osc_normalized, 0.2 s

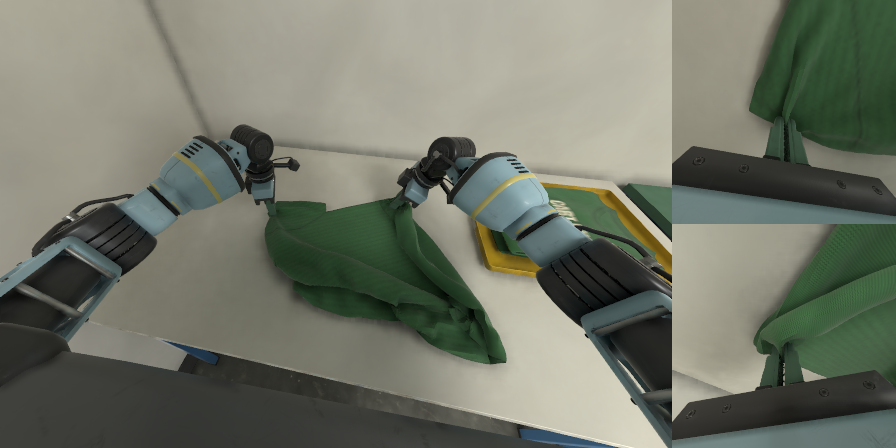R 693 -86 38, 18 38 -91, -97 22 -10, 4. L 632 267 19, 1 0 -100, -95 -30 -1, 3. Base. Head 9 49. Camera 199 12 486, 65 10 -75, 15 -99 0

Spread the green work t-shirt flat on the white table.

[-0.020, -0.042, 0.099, 0.001, -0.020, 0.012, 0.91, -0.005, 0.024, 0.104, 0.004, -0.025, -0.027, 0.92, 0.000, 0.000, 0.000, 0.000, 0.000]
